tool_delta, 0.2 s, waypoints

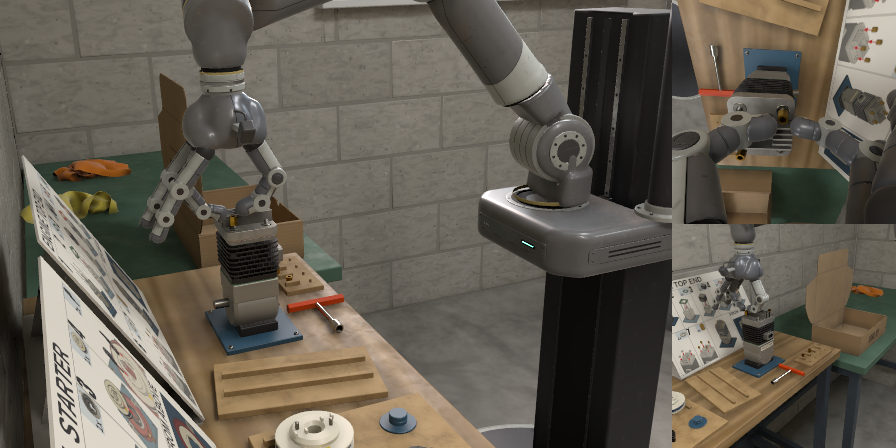R -155 320 971, 0 100 0, -92 0 -39, 12, tips 0 -19 158, 30 108 169, 0 16 160, -30 112 167. Base. Camera 1364, -1 33 95, 100 2 0

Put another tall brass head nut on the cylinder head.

R500500500500500500501t500500500i500514490r500511491
